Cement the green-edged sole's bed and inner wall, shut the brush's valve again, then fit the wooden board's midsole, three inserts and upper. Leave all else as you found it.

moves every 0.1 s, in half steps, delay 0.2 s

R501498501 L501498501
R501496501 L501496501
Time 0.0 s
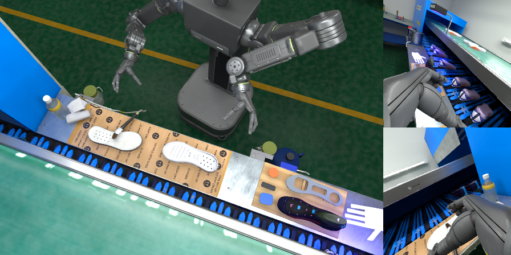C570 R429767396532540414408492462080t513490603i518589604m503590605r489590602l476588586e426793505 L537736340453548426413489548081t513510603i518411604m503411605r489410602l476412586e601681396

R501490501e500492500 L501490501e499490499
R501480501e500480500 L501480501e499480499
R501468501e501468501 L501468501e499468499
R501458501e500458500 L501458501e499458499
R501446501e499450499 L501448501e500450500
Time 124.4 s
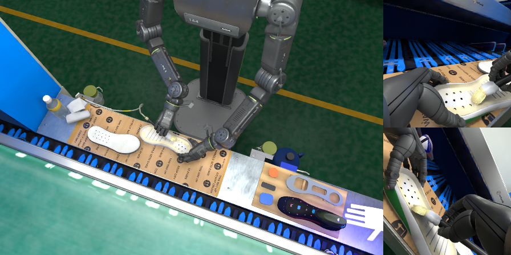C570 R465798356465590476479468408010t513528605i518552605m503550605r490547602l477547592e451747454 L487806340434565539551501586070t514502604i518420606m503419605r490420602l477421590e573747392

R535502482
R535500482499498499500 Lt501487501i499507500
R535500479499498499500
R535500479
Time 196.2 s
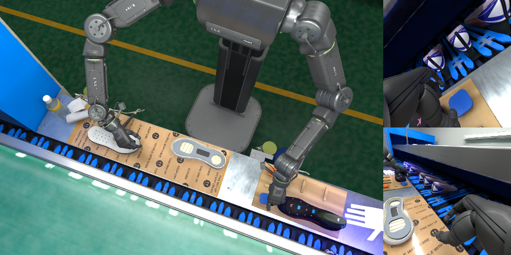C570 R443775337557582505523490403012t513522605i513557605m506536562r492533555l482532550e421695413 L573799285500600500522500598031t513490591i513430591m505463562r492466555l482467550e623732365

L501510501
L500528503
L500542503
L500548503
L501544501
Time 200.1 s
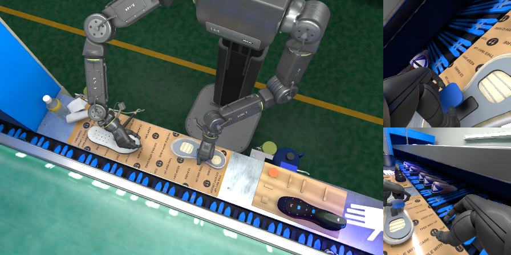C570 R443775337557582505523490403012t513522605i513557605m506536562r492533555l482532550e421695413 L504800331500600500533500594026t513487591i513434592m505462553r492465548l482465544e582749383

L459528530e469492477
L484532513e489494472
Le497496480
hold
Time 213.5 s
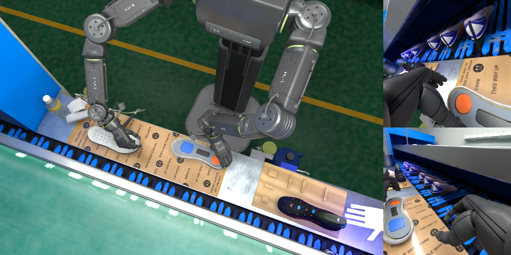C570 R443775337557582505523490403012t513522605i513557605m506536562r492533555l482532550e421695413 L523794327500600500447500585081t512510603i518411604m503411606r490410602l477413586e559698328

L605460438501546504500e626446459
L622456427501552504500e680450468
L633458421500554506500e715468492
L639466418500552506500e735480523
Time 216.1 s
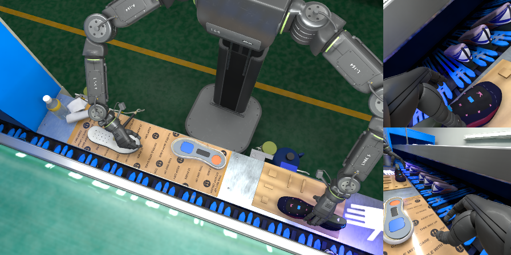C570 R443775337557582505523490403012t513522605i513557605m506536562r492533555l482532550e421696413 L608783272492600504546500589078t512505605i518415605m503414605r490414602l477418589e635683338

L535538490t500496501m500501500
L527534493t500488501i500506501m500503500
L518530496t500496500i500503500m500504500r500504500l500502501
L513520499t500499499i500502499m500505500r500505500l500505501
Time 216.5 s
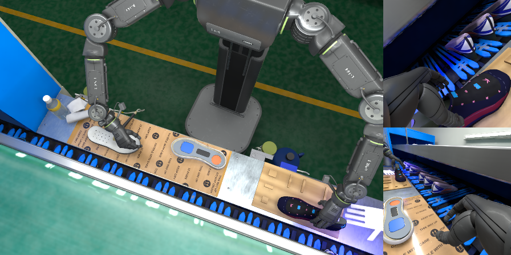C570 R443775337557582505523490403012t513522605i513557605m506536562r492533555l482532550e421696413 L616790270492600504546500589064t512499605i518422606m503422605r490422602l477422590e632691337

L506510500t500501499i500501499m500505500r500505500
Lt500498500i500503500m500505500r500505500l500506500
Lt500496500i500505500m500505500r500505500l500505500
Lt500496500i500505500m500505500r500505500l500505500
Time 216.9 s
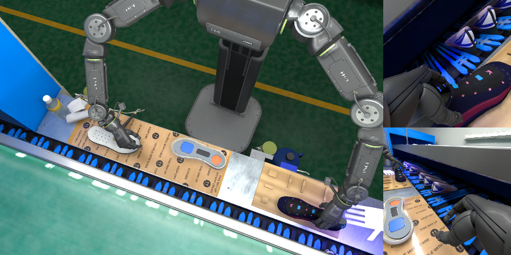C570 R443775337557582505523490403012t513522605i513557605m506536562r492533555l482532550e421696413 L618794269492600504546500589055t512494605i518426605m503427605r490427602l477426592e629696337

Lt500496500i500505500m500505500r500505500l500505500
Lt500496500i500505500m500505500r500505500l500505500
Lt500496500i500505500m500505500r500505500l500505500
Lt500496500i500505500m500505500r500505500l500505500
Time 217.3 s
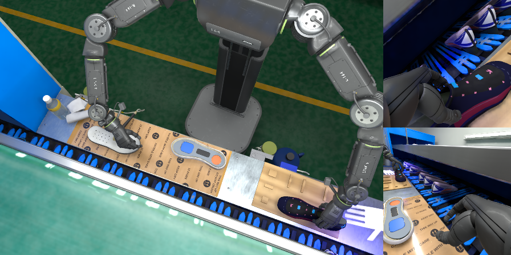C570 R443775337557582505523490403012t513522605i513557605m506536562r492533555l482532550e421696413 L618794269492600504546500589045t512490605i518432605m503433605r490433602l477433592e629697337

Lt500496500i500505500m500505500r500505500l500505500
Li500502500m500501500r500504500l500502500
Lt501487498i500506499m500503499l500501500
Lt502478495i500510498m500505498
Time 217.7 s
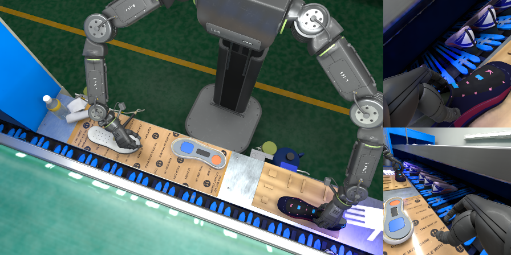C570 R443775337557582505523490403012t513522605i513557605m506536562r492533555l482532550e421696413 L618794268492600504546500589037t512487605i518437606m503438606r490440602l477440592e629697337

L500496503t502476493i500512497m500506497r500503499
L499482501t502475493i499514497m500509498r500504499
L497466503m500509498l500503500
L489442506t501477494i499514497
L474430520t501476493i500515496m500509497l500504500
L439438541m501509498r500503499
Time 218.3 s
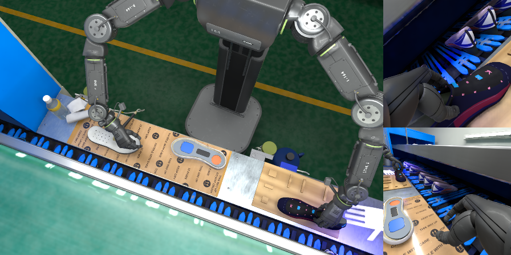C570 R443775337557582505524490403012t513522605i513557605m506536562r492533555l482532550e421696413 L618793268492600504546500589031t513483604i517438605m503439605r490441602l477441592e630695337

L402458561
L378478573
L368486577500498500500
L365490580t501475492i500514496m500509497r500502500l500501500
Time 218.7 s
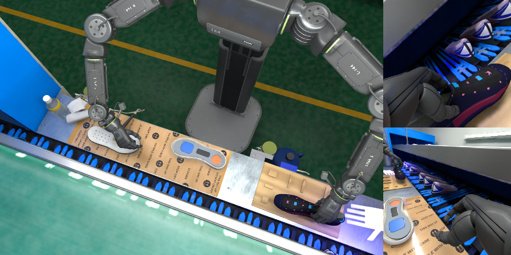C570 R443775337557582505524490403012t513522605i513557605m506536562r492533555l482532550e421696413 L610784273493600504546500589030t513482604i518440605m504441606r490442602l477444592e636684339

L365492580e492510494
L365492583e484528493
L367492582501500501500e475532486
L368490583r500503499l500501500e463530477
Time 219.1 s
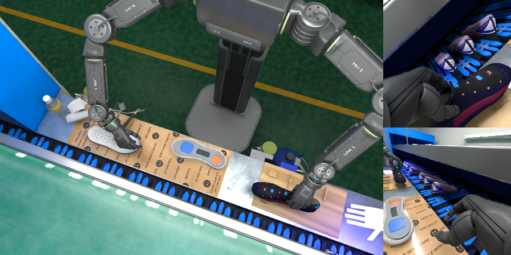C570 R443775337557582505524490403012t513522605i513557605m506536562r492533555l482532550e421696413 L588783286493600503545500589029t513482604i518440605m503441606r490442602l477445592e636682339

L368490580501498501500e451528467
L367490579e436532462
L365490580e427536460
L367492582e415538460
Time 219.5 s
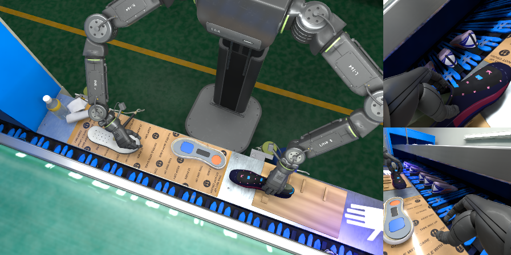C570 R443775337557582505524490403012t513522605i513557605m506536562r492533555l482532550e421695413 L566782299493600504545500590028t513482604i518440605m503441605r490443602l477445592e632687336

L367492582e403542462
L368492580500498503500e393544466
L368492580e384544471
L368490580e378546480
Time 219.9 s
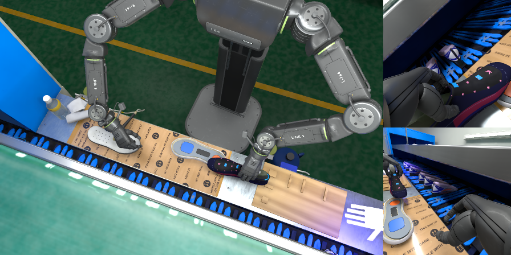C570 R443775337557582505523490403012t513522605i513557605m506536562r492533555l482532550e421695413 L544782311493600504544500590028t513482604i518441605m503441605r489443602l477445592e619693330

L370490579e373544488
L380492575500500500500t500475493i499514497l501502500e378540497
L394494566e387536505
L425508549e417530510
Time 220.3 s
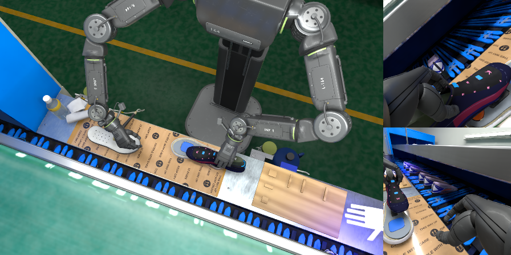C570 R443775337557582505523490403012t513522605i513557605m506536562r492533555l482532550e421695413 L522782324492600504543500590028t513482604i518441605m503441605r489443602l477445592e599701326

L456518530
L483518514
hold
hold
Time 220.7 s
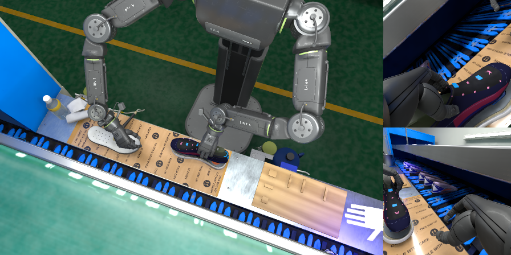C570 R443775337557582505523490403012t513522605i513557605m506536562r492533555l482532550e421695413 L507783333493600504543500590028t513482605i518441606m503442605r489443602l477446592e584707327

hold
hold
L501504499504500501500
L500512497506502503500
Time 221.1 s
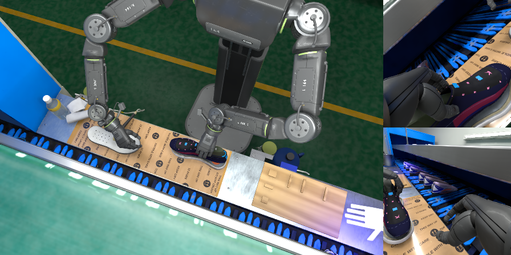C570 R443775337557582505523490403012t513522605i513557605m506536562r492533555l482532550e421695413 L506785334492600504543500590028t513482605i518441606m503442605r489443601l477446592e583708328

L501516499506502503500
L503516500504502501500
L503514500
L501514501
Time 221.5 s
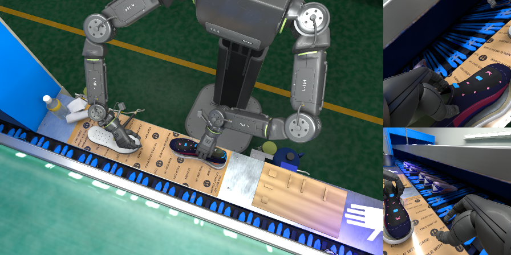C570 R443775337557582505523490403012t513522605i513557605m506536562r492533555l482532550e421695413 L506787333491599506544498590028t513482605i518441606m503442605r489443601l477446592e583709328

L501514501
L503516503t500475492r501501500l499501500
hold
L504510501
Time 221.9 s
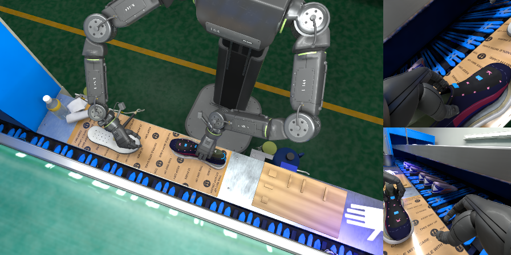C570 R443775337557582505523490403012t513522605i513557605m506536562r492533555l482532550e421695413 L505790333491599507544497590028t512482605i518441606m503442605r489443601l477446592e583710329

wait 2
L504504501
L504502501t500481495i500510498m500505499
Lt500493499i500503500m500502500r500501500
Lt500501500i500499500m500499500r500499500l500499500
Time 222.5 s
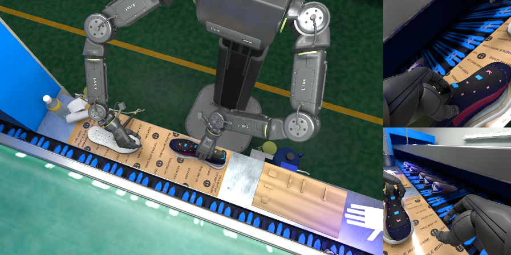C570 R443775338557582505524490403012t513522605i513557605m506536562r492533555l482532550e422696413 L505790333491599507544498590028t512482605i518441606m503442605r490443602l476446592e583710329

L503502503t500501500i500499500m500499500r500498500l500498500
Lt500501500i500498500m500498500r500497500l500497500
Lt500501500i500498500m500498500r500497500l500497500
Lt500505500i500495500m500494500r500494500l500493500
